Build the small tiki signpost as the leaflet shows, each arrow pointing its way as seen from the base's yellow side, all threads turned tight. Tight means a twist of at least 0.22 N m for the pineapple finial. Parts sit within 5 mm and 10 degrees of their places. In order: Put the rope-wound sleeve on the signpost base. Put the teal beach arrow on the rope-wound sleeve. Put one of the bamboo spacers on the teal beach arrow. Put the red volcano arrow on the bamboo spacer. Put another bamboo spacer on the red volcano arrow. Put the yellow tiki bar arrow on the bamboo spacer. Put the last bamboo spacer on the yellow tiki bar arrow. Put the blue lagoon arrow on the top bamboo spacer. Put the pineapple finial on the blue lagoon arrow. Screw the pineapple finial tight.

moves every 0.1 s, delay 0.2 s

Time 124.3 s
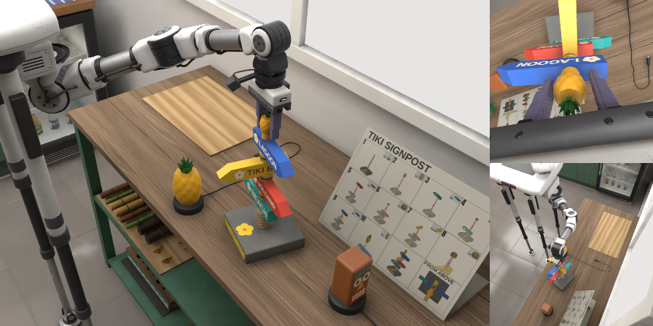C538 R517671507502600498450502587049e455647564

R500500500499447500500
R500500500499446500500
R500500500500446500500
R500500500500447500500
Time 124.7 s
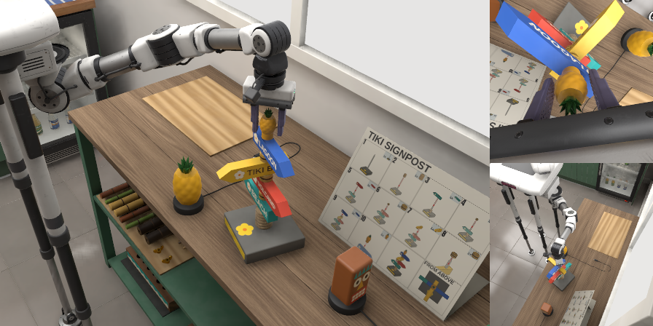C538 R517671507502600499401502514049e454646564

R500500500500447500500
R500500501500447500500
R500500500499447500500
R500500500499447500500
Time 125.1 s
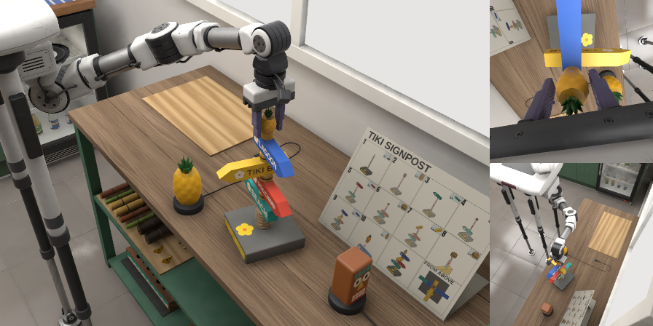C538 R517671507502600499416501446049e454644564

R500500500500447500500e500500500
R500499500500447500500
R500500499500447500500
R500500500500447500500
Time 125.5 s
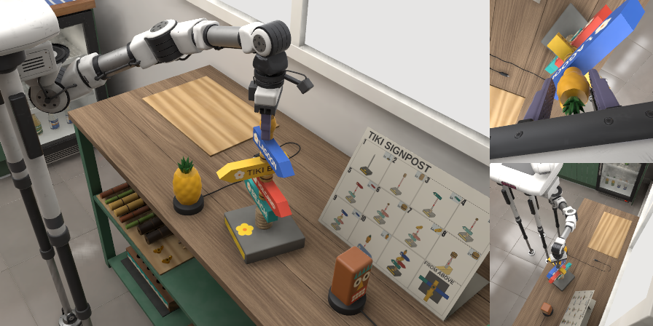C538 R517671507502600499491499400049e453643564

R500500500500447500500
R500500501500447500500
R500500500499447500500
R500500500500447500500
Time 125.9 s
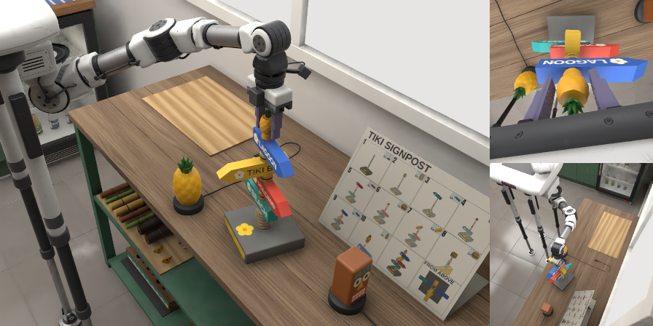C538 R517671507502600499557498418049e453642564

R500500500500447500500
R500500500500447500500
R500500500499450500500
R500500500500469500500
